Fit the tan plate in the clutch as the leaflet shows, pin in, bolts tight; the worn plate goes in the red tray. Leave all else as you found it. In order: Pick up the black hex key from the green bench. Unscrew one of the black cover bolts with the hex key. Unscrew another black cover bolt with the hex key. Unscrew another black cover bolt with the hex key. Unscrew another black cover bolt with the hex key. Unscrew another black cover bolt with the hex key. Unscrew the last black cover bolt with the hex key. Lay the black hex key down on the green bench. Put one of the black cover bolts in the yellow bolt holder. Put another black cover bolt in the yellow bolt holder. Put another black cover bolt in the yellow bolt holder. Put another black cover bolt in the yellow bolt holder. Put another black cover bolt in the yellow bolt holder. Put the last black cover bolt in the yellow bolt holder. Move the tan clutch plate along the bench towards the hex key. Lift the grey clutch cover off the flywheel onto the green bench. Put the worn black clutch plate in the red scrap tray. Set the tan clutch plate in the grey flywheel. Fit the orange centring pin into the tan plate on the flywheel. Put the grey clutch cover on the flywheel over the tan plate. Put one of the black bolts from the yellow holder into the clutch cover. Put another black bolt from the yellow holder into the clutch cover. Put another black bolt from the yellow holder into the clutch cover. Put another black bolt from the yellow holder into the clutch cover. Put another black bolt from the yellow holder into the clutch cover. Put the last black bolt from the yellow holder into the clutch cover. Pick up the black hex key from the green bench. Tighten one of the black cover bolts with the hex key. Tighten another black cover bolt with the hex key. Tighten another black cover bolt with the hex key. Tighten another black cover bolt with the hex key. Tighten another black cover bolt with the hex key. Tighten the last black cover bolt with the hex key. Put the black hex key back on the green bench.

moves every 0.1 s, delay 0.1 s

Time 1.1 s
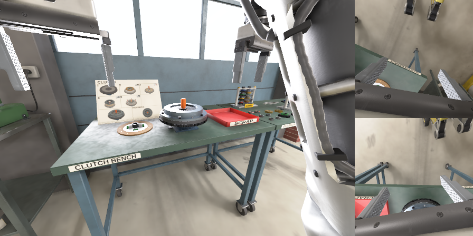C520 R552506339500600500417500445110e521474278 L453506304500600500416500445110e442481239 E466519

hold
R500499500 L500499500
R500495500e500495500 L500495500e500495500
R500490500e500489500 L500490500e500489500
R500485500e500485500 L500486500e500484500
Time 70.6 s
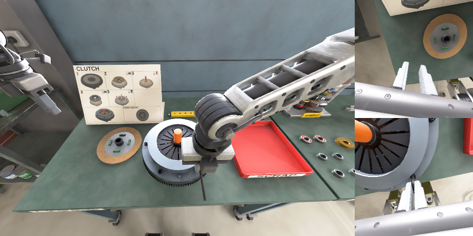C545 R516591284500600500600500502005e582510296 L395568324500600500594500465024e374532257 E500545

R501502501500491500500
R501502501500488501500
R501502500500488500500
R501502500500489500500e499498500
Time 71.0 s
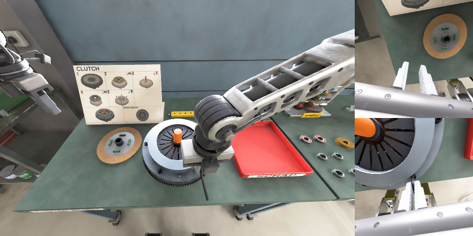C545 R516591284500600500599500515005e582510296 L395568324500600500594500465024e374532257 E500545

R501502500500489500500
R501502500499488500500
R501502500499488500500
R500502500499489500500
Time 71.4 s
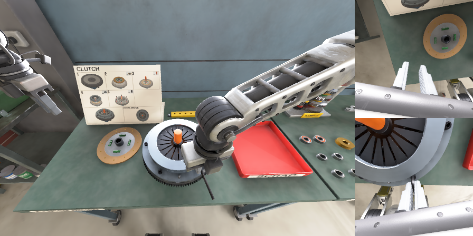C545 R517592284500600500595500532005e583510296 L395569324500600500594500465024e374532257 E500545

R500502500500489500500
R500502500500488500500
R501502500499488500500
R501502500499488500500
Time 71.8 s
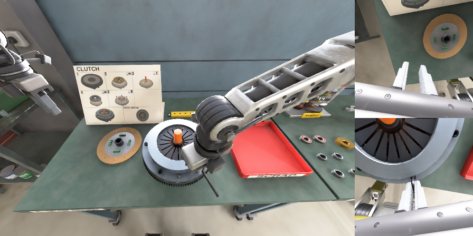C545 R517592284500600501588500547005e583511296 L395569324500600500594500465024e374532257 E500545

R501502499500489500500
R501502499500489500500
R501502500499488500500
R501502500499488500500
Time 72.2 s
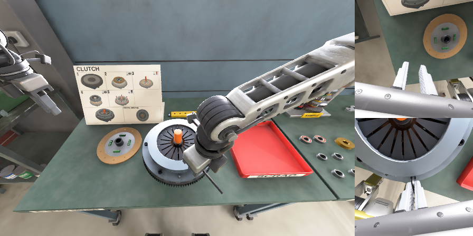C545 R517592285500600501579500561005e584511296 L395569324500600500594500465024e374532257 E500545

R501502500499488500500
R501502500499489500500
R501502500499489500500
R501502499500488500500e498497499
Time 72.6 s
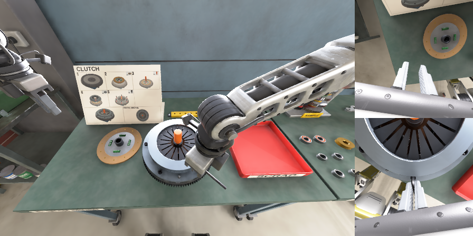C545 R518592285499600500567500574005e585512295 L395568324500600500594500465024e374532257 E500545

R501502500500488499500
R500502500499488499500
R501502500499489500500
R501502500499489500500
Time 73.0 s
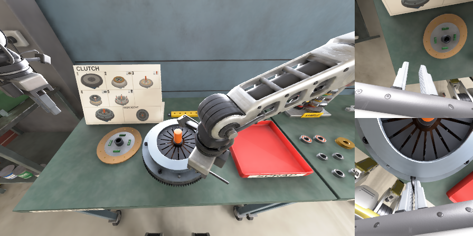C545 R518591285500600500553500585005e584510295 L395568324500600500594500465024e374532257 E500545

R501502500500488500500
R501502499500488500500
R501502499499489500500
R501502500499489499500
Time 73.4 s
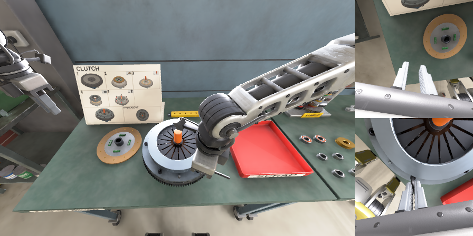C545 R518591285499600501538500593005e585511295 L395568324500600500594500465024e374532257 E500545

R501502500500488499500
R501502500500488499500
R501502500499488500500
R501502500499489500500
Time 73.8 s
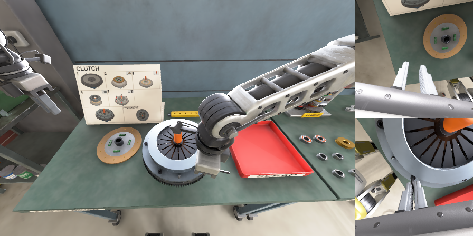C545 R518591286500600501521500598005e585512295 L395568324500600500594500465024e374532257 E500545

R501502500500490499500
R500502499500497499500
R500502499499504500500
R501502499499504500500
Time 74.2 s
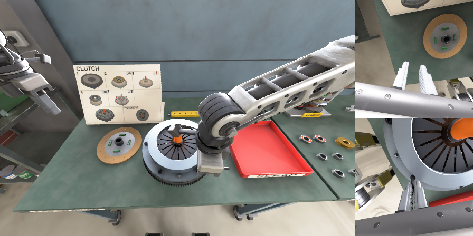C545 R518591286500600501513499599005e585512295 L395568324500600500594500465024e374532257 E500545

hold
hold
R500498499
R500494499500501499500
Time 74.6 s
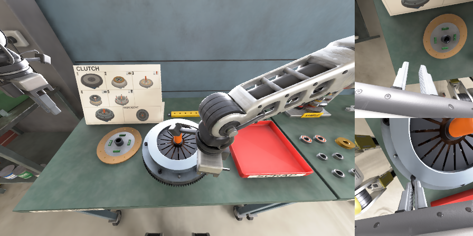C545 R518591286500600500516500599005e585512295 L395568324500600500594500465024e374532257 E500545

R500496500500503500500
R500501500500504500500
R500502500500503500500
hold
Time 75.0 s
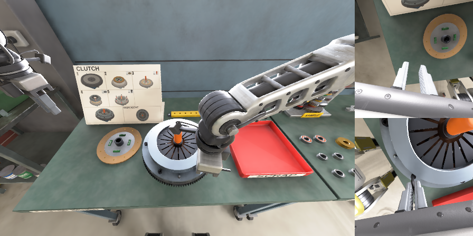C545 R518590285500600500520500598005e585511295 L395568324500600500594500465024e374532257 E500545

hold
R500502500
R501504500500499500500
R501503501500495500500
R500502501500491500500e499497500
